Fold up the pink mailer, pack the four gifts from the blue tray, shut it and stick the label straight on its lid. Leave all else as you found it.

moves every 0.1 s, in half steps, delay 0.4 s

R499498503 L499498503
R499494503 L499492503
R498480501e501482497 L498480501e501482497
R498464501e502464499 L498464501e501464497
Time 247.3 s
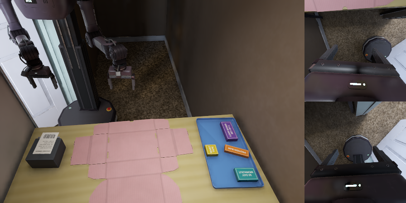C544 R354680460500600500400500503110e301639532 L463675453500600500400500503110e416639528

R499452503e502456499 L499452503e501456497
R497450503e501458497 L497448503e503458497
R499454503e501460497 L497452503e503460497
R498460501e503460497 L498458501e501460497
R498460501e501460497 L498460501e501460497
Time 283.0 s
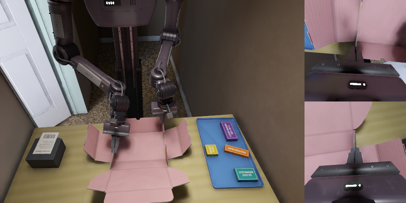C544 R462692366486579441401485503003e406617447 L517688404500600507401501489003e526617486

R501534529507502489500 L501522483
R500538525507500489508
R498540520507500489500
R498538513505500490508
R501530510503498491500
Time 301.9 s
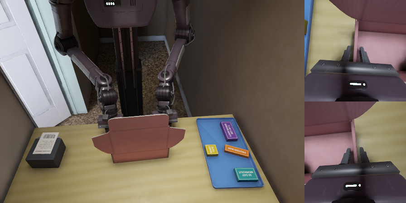C544 R459693381505589454401500489028e398616469 L519693388505588454401500489028e545613494

R495496525 L497496524
L498500507
hold
hold
L501500502
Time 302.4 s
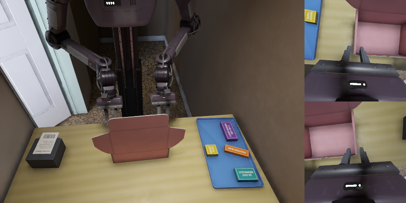C544 R457682397505588453401500489028e387612475 L517682405505588453401500489028e553606506

hold
R499500504
R498500507
hold
L499500503
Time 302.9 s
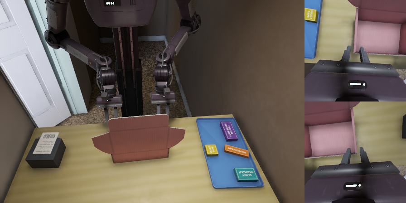C544 R457682398505588454401500489028e387612475 L517682405505588453401500489028e553605507

hold
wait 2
B506503500
B519508500
B532514500
B540518500
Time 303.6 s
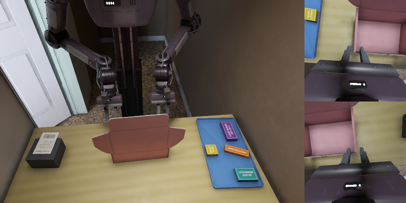C544 R456682399505588453401500489028e387612475 L517682406505588453401500489028e553605507

B541518500
B534515500
B521510499
R492496515
hold
